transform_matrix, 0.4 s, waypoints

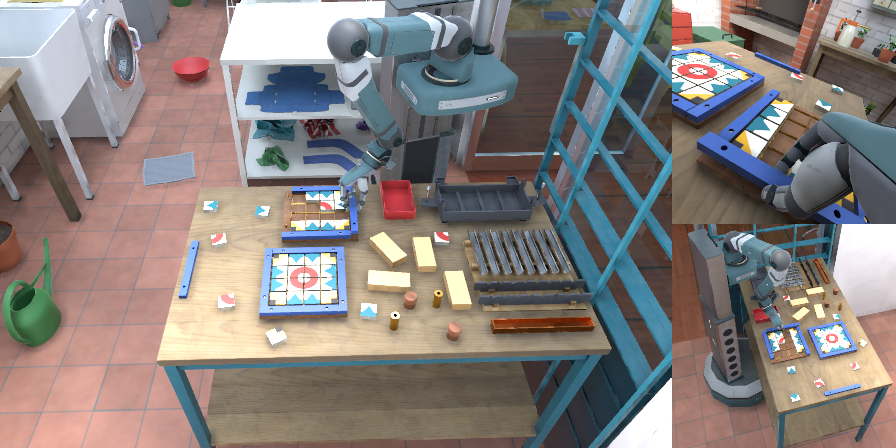R 174 -308 46, 39 -9 -92, -23 -97 0, 7, tips 16 31 124, 16 61 125, 7 45 63. Base. Camera 1234 -684 1067, -69 21 -70, 29 96 0
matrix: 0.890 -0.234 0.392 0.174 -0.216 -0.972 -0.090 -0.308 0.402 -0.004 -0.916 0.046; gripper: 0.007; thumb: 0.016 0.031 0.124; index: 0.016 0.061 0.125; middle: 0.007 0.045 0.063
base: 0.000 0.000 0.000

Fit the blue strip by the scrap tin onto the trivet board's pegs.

matrix: 0.895 -0.224 0.385 0.174 -0.205 -0.975 -0.090 -0.308 0.396 0.002 -0.918 0.039; gripper: 0.000; thumb: 0.017 0.038 0.122; index: 0.016 0.055 0.124
